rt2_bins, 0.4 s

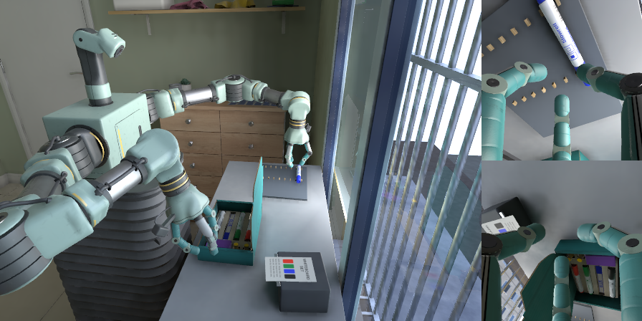R 408 -302 159, 34 0 -94, -66 71 -24, 39, tips 0 -28 146, 24 14 146, -24 14 146. L 609 310 77, -1 0 -100, 100 -2 -1, 37, tips 0 27 147, 23 -13 147, -23 -13 147. Base. Camera 573 -820 626, -14 89 -44, 99 15 -2

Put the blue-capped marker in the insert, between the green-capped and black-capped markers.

0 128 128 128 128 128 128 184 128 128 128 128 128 128 128 128 128 133 132 127 128 128 128 189 128 128 128 128 128 128 128 128 128 128 128 128
